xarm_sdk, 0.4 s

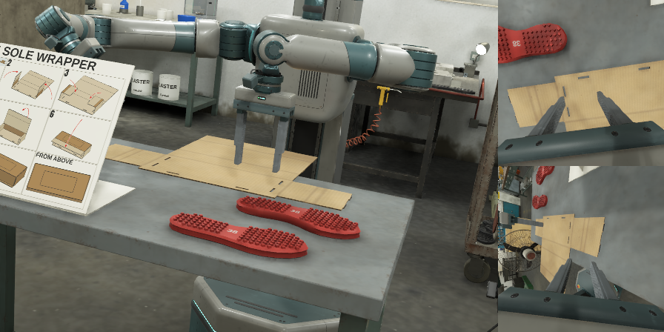R 604 -338 919, -3 71 -71, 3 -71 -71, 45. L 675 96 875, 0 0 -100, 4 -100 0, 80. Base. Camera 2040 568 1278, -90 -33 -27, -37 92 12
right.set_servo_cartesian([604.0, -338.5, 919.5, -135.1, 0.1, 2.3])
right.set_gripper_position(299)
left.set_servo_cartesian([674.6, 95.6, 875.3, -180.0, 0.3, 2.4])
left.set_gripper_position(529)
base.move(0.0, 0.0, 0.0)

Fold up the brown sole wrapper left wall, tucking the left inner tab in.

right.set_servo_cartesian([598.4, -338.9, 905.2, -135.1, 0.1, 2.3])
left.set_servo_cartesian([674.8, 95.5, 855.1, -180.0, 0.0, 2.5])
base.move(0.0, -0.1, 0.0)
